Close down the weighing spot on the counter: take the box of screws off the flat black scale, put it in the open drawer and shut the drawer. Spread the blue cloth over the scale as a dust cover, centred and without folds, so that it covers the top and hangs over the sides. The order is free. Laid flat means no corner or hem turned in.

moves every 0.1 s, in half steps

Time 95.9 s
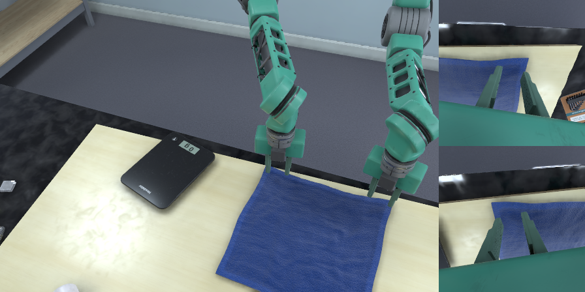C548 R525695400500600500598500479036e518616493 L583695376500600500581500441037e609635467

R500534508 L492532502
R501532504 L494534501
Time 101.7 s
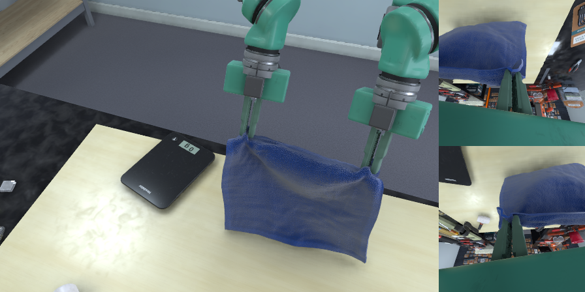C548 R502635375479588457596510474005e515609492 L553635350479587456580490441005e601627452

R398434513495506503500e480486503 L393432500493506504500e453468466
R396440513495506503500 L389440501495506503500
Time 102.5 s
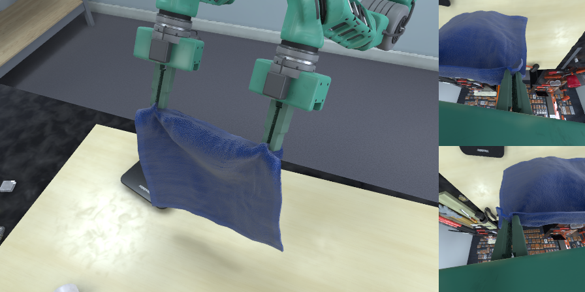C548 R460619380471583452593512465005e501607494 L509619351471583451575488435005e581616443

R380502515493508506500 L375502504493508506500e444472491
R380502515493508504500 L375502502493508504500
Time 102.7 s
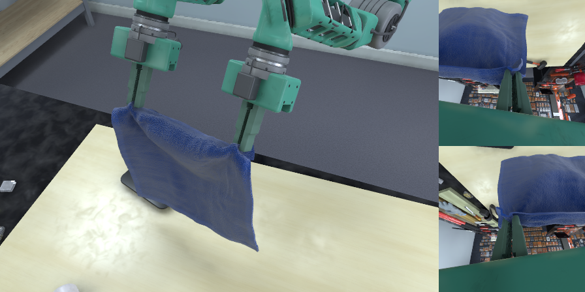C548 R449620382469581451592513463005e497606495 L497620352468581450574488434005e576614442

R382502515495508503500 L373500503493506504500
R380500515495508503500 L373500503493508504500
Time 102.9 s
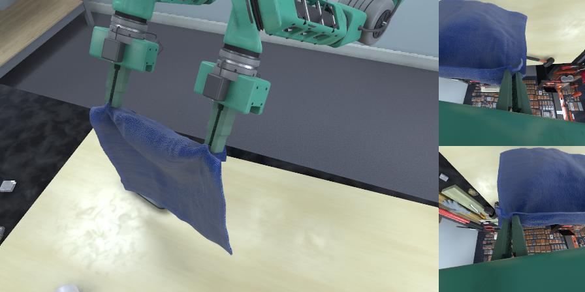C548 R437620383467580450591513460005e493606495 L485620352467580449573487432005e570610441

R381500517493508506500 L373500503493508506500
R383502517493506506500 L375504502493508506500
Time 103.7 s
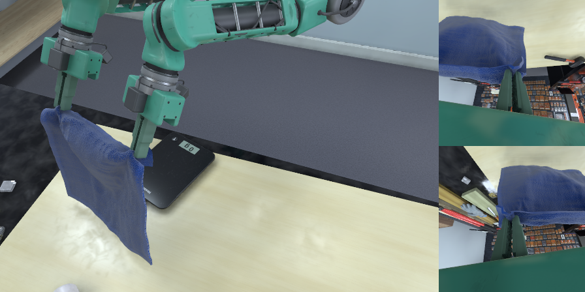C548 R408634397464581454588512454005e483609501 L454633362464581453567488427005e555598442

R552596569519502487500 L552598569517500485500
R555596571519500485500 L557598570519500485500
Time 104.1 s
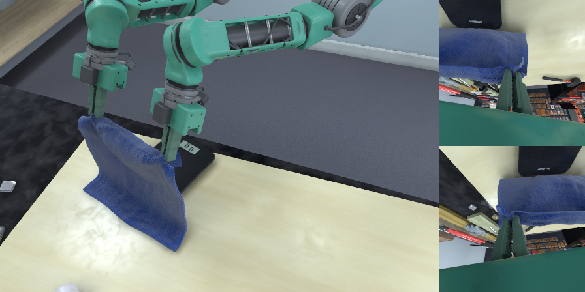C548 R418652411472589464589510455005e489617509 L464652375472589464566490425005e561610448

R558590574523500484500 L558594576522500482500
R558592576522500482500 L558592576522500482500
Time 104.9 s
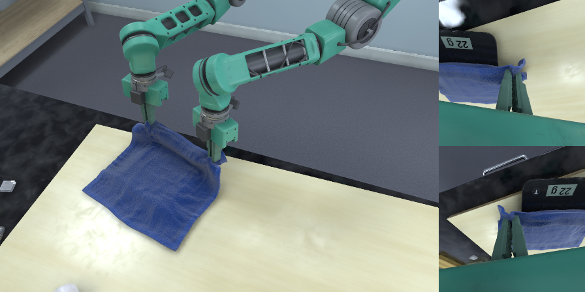C548 R441685439492599490590503457005e500627523 L486686404492599490565497424005e573624457

R549562564516502488500 L549562564516500488500
R546556559512500491500 L545554557514500490500
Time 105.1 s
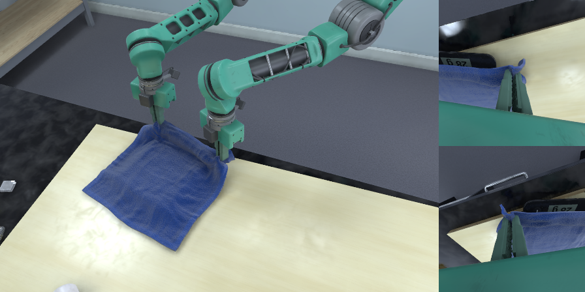C548 R445691446496600495590501456005e502629526 L491692410496600495565498424005e576626459

R536552547509500494500 L536546547511500493500
R527548534507500494500 L528538536
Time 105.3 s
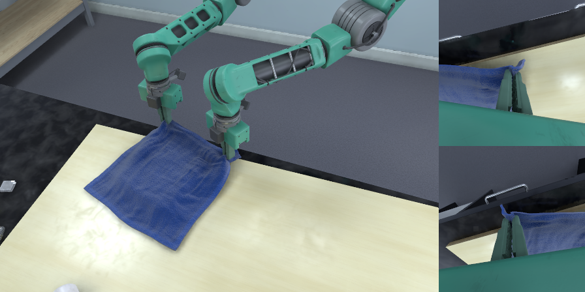C548 R449696451499600499590501457005e504630529 L495696415499600499565500424005e578628461

R515542519e506498509 L515530521503500497500e513512509
R507538511 L509524512
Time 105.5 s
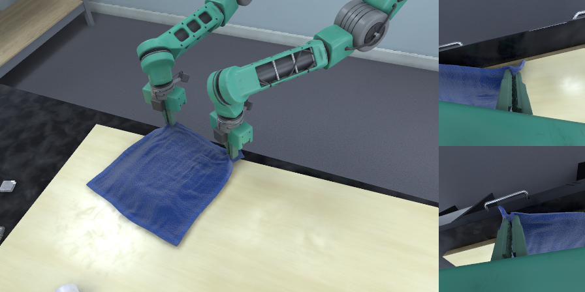C548 R451701453500600500590500456005e505630530 L497700418500600500565500424005e580629462

R503534505 L504518507
R501528504 L504514507
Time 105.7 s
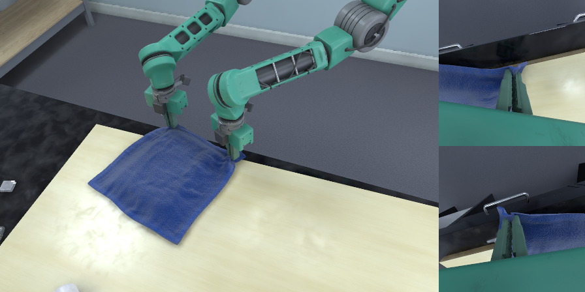C548 R451704453500600500590500456005e505630530 L497701418500600500565500424005e580630462

R503518505 L503510505
R500508502
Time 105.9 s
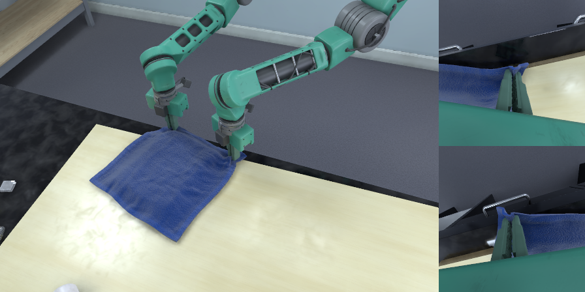C548 R452706454500600500590500456005e505631531 L497703419500600500565500424005e580630463

hold
hold
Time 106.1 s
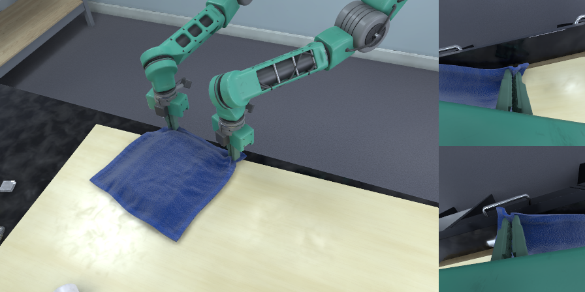C548 R452706454500600500590500456005e505631531 L497703419500600500565500424005e580630463

hold
R500500502500500500531 L502500500500500500532
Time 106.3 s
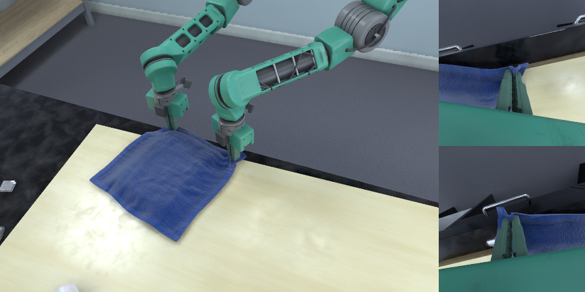C548 R452706454500600500590500456005e505631531 L497703419500600500565500424005e580630463

R499500502
R497500503 L503500497
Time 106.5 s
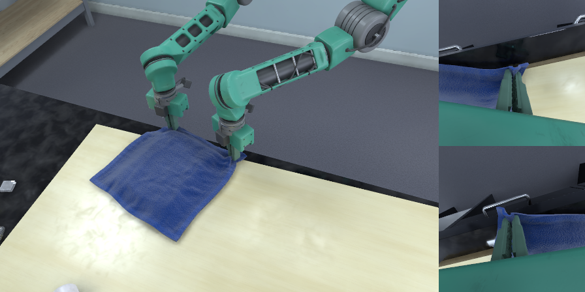C548 R452706454500600500590500456005e505631531 L497703419500600500565500424005e581630463

L503500497
R497500503 L505500497
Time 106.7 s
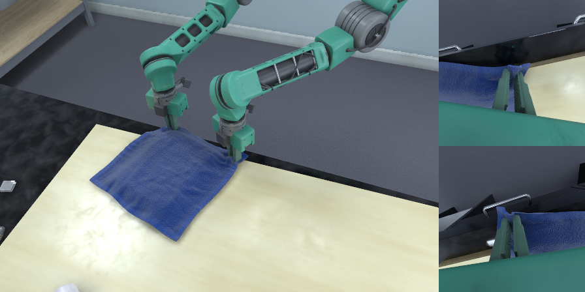C548 R451706454500600500590500456010e505631531 L498703418500600500565500424015e581630463

R497500503 L503500497
R495500503 L503500497
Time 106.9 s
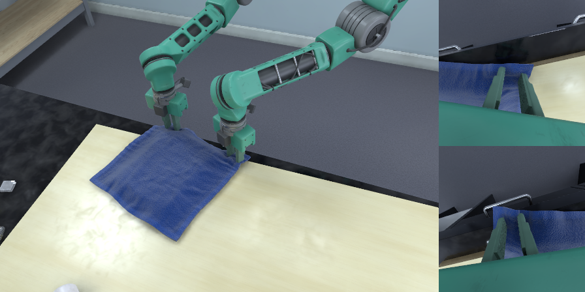C548 R451706454500600500590500456023e505631531 L498702418500600500565500424027e581630463

R497500503 L503502497
R497500503 L505504497
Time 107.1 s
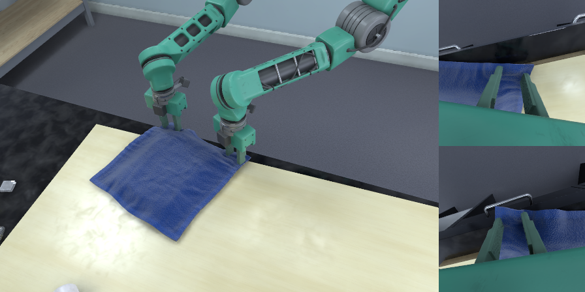C548 R450706455500600500590500456036e505631531 L498702418500600500565500424036e581630463

R499498502 L506500499
R500482500 L504486499
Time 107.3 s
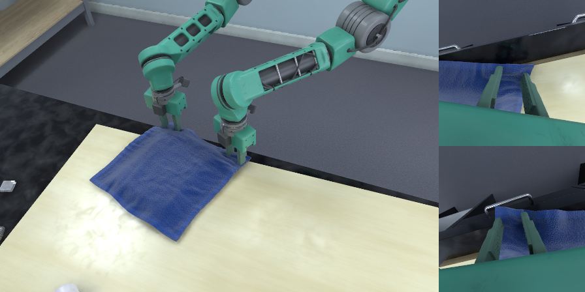C548 R450706455500600500590500456036e505631531 L499702418500600500565500424036e581630463

R502460501500500500504 L502464501498500500504
R506428507497500503500 L506430507495500503500
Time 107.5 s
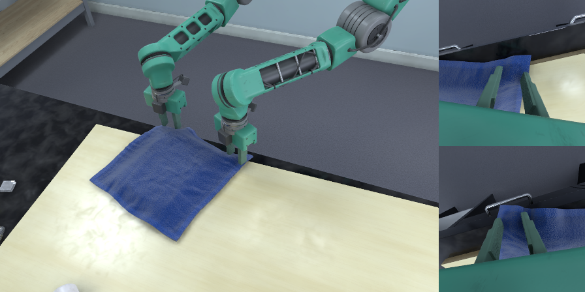C548 R450704455500600500590500456036e505630531 L499701418500600500565500424037e582631463

R510406516491500506511 L512404516491500506511
R521396528486500512500 L522394530486500510500
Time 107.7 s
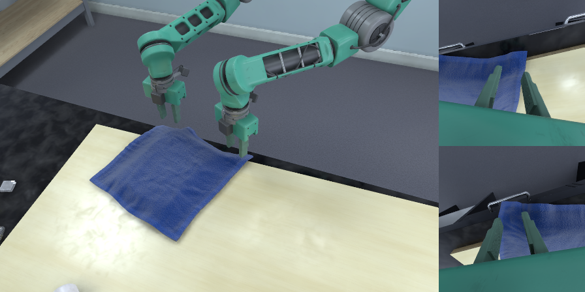C548 R451697455499600499590500456038e507630535 L499693418499600498565499424039e585631465

R528402536483500515509 L528402536483500513508
R527420533484500512500 L525422535484500512500
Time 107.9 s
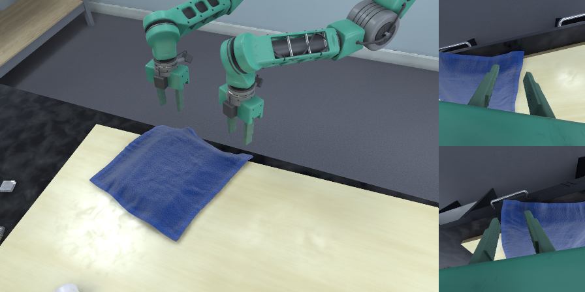C548 R453687458495600494590502456048e512629541 L501683421495600493565498424049e590633469

R518446524490500509500 L518446524488500509500
R509470510 L509470510
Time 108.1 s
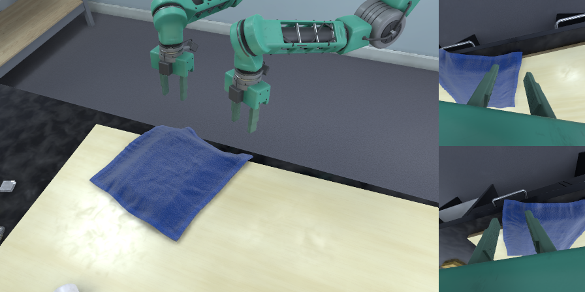C548 R456679462491599488590503456050e516629546 L504675425490599487565497424051e594634472

R503488503497500503500
hold
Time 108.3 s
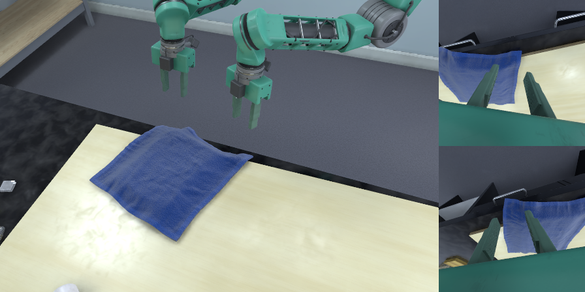C548 R456677462489599487590504456050e517629547 L505674425489598486565496424051e595634472

R500502500
hold
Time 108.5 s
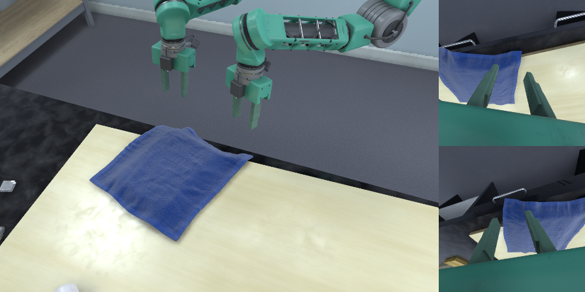C548 R456677463489598486590504456050e517629548 L505674425489598486565496424051e595634472

hold
hold
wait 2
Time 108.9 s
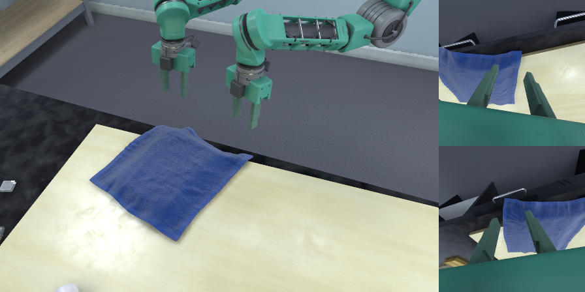C548 R456677462489598486590504456050e517629548 L505674425490598486565496424051e595634472

hold
hold
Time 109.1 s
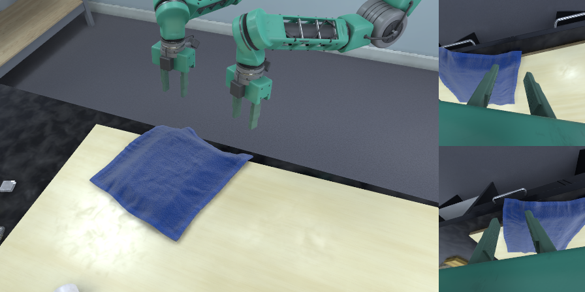C548 R456677462489598486590504456050e517629548 L505674425490598486565496424051e595634472

hold
hold
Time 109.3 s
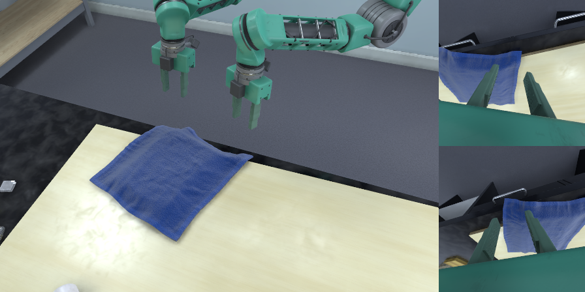C548 R456677462489598486590504456050e517629548 L505674425490598486565496424051e595634472

hold
hold
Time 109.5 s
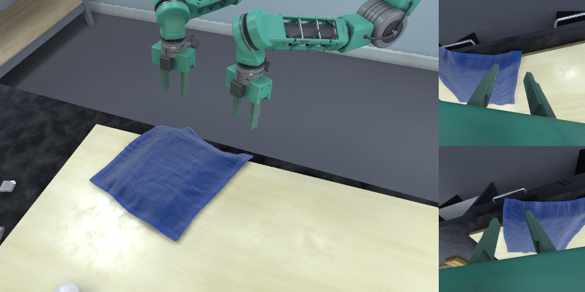C548 R456677462489598486590504456050e517629548 L505674425490598486565496424051e595634472

hold
hold
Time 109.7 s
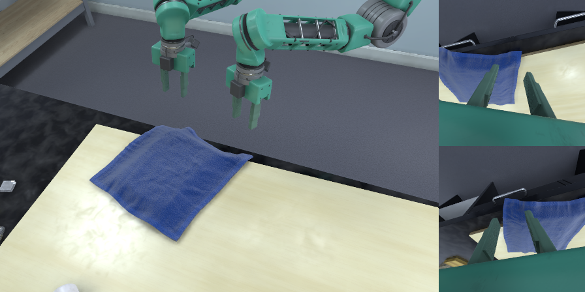C548 R456677462489598486590504456050e517629548 L505674425490598486565496424051e595634472

done
